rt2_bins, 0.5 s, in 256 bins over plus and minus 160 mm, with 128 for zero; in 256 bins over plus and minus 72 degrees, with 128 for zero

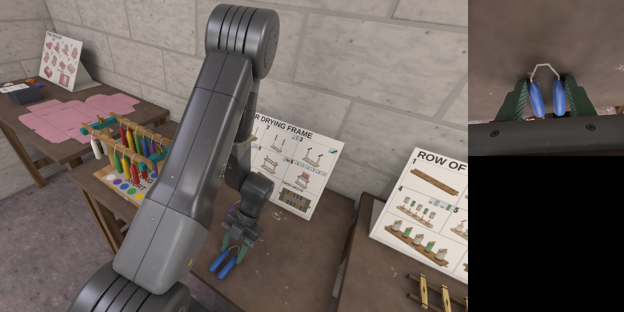R 345 3 15, -42 4 -90, -8 -100 0, 47. Base. Camera 34 -148 649, 69 39 -61, 54 -84 8

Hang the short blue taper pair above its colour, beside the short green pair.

0 128 128 142 128 126 128 156 128 128 128
